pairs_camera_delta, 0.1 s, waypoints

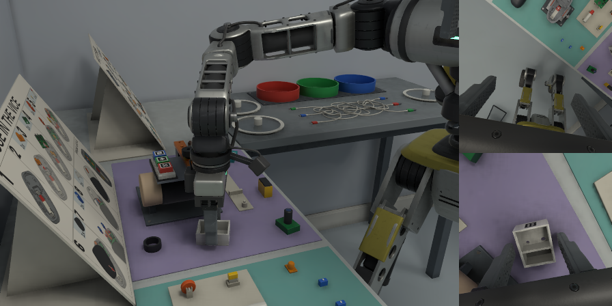R -29 132 758, 1 91 41, -5 41 -91, 62. L 286 -123 427, 1 91 41, -67 -30 68, 110. Base. Camera 454, -1 -91 -41

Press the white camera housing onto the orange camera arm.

R: position x=+0 y=+3 z=+1 rotation rx=-0.1 ry=+0.8 rz=+0.5 | L: position x=+1 y=-1 z=+0 | base forward=-1 left=+0 turn_left=+0.0
